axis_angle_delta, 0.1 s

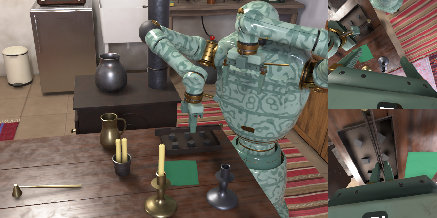R 466 -128 81, 0 1 -100, 70 71 1, 12. L 457 46 300, 0 0 -100, 0 100 0, 110. Camera 1513 427 776, -74 -49 -46, -56 83 2

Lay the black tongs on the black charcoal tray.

right position: -2.5 -0.9 -2.1; rotation: -0.24 0.97 0.08 0.5; gripper: 0.9
left position: 0.0 0.0 0.0
